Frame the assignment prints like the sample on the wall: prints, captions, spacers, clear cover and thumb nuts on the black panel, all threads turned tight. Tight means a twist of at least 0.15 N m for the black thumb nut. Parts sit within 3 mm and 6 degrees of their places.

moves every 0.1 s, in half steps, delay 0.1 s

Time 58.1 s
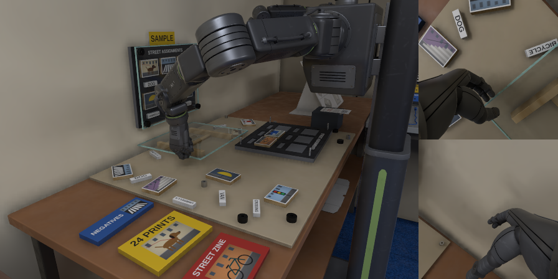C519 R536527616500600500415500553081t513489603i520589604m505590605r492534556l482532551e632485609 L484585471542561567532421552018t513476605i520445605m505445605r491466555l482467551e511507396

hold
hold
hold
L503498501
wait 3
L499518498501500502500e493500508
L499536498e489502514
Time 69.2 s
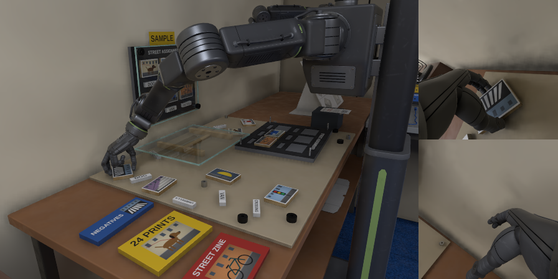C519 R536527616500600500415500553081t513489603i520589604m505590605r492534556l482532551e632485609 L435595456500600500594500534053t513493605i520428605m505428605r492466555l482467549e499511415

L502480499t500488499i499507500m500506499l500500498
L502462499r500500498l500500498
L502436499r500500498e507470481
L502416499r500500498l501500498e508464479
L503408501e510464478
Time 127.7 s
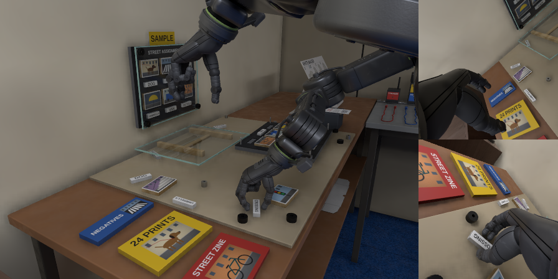C519 R527595403500600500401500512024t512521604i520558605m505558606r492534555l482533550e584542468 L496528387501600500588499452063t512498605i520423606m505423605r492466555l482467550e535494303

Ri500494500m500494500
Rt500504500i500494500m500494500
Rt500504500i500495500
Rt500504499i499499499m500498499l500500499
Rt501509497i499498498m500497497r500500498l500500498
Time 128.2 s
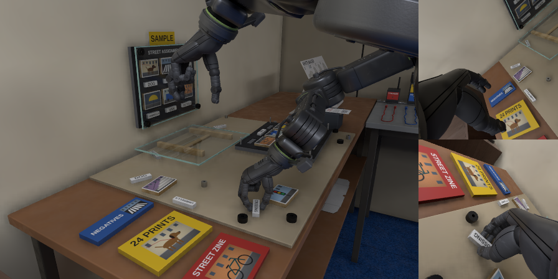C519 R527595403500600500401500512013t513525605i521551606m505550606r492534555l482533550e584542468 L496528387501600500588499452063t512498605i520423606m505423605r492466555l482467550e535494303

Rt501513496i499496498m500495497
R502490499t501511496r500500497l500500498
R502472499t501511497i499494499m500494498l500500498
R510460517m499493497r499500498
R523456551501504502500i499493498r499500498l501500498e500454553
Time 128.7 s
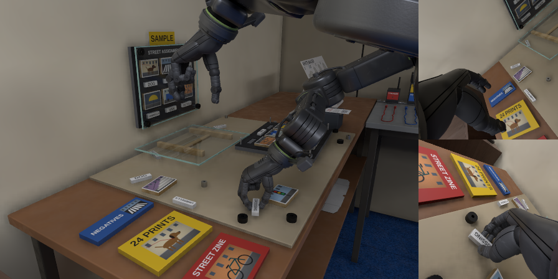C519 R527593403500600500401500512012t513527604i520552605m506551605r492534552l482533547e584540469 L496528387501600500588499452063t512498605i520423606m505423605r492466555l482467550e535494303

R536462585501508502500e505424583
R545470611500512500500i499494498m500494498r500500498l500500498e510400601
R552478626500512500500e522394604
R555484633499514498500i499495498r500501498l500500498e547424606
R556486635501514497500
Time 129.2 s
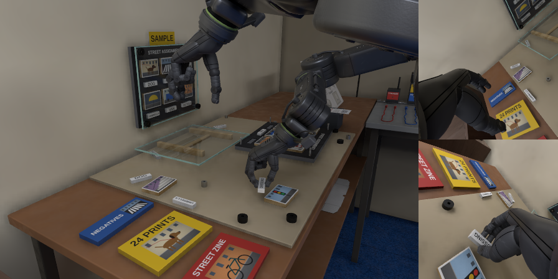C519 R534587421499600500402499518012t513526604i520551605m505550606r492534550l482533545e587524488 L496528388501600500588499452063t512498605i520423606m505423605r492466555l482467550e535494303

R556490635501514497500
R558490634501514497500t500512496r500501498l500501499
R556492635500514500500e604476591
R558494634500512500500e608472581
R557496632500512500500e613472572
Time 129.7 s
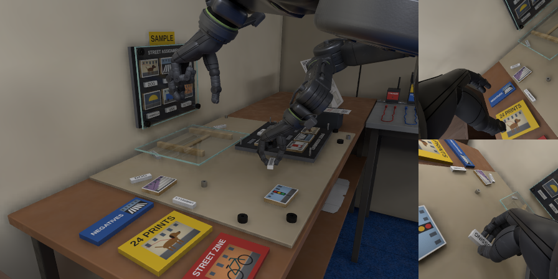C519 R545585448499600500404500527012t513527604i520551605m505551606r492535547l482534543e607519507 L497528387501600500588499452063t512498605i520423606m505423605r492466555l482467550e535494303

R555496633502512499500e618474563
R557496632502514499500e620476552
R555496633500514500500e623472544
R557498632500514500500
R555500633500514500500
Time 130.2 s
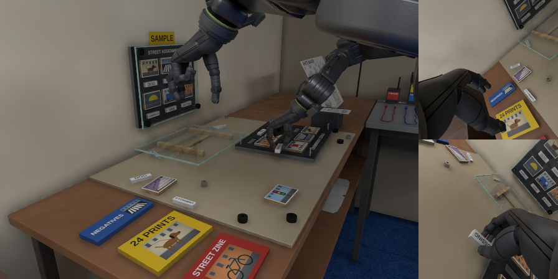C519 R556584475499600500406499535012t513527604i520551605m505551606r492535547l482534543e632513518 L497528388501600500588499452063t512498605i520423606m505423605r492466555l482467550e535494303

R555502633502514499500
R555504633502512499500
R556506630500512500500e597480501
R554508625500512500500e586484496
R550512616500512500500e572490494
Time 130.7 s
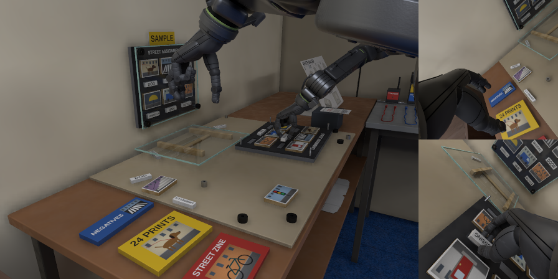C519 R567585502499600500410500543012t513527604i520551605m505551606r492535547l482534543e654510520 L497528388501600500588499452063t512498605i520423606m505423605r492466555l482467550e535494303

R542516599502510499500e552496494
R533522579502508499500
R522520554502506499500
R513514529
hold
